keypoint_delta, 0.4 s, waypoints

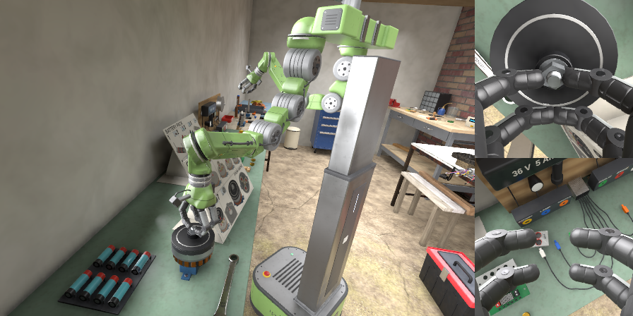R 53 165 1612, -50 78 37, 59 -1 81, 27, tips 18 -21 131, 18 21 130, -18 21 131, -18 -22 131. L -77 453 587, 0 100 0, -73 0 69, 13, tips 21 14 131, 18 -15 132, -18 -5 130, -18 5 130. Base. Camera 564, 3 36 93, 100 -8 0

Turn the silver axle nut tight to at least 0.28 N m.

R500500499i500500500m500500499r500500500 L500500500510500491490500509t498476481i502535467m500532467r500468468 B500500500
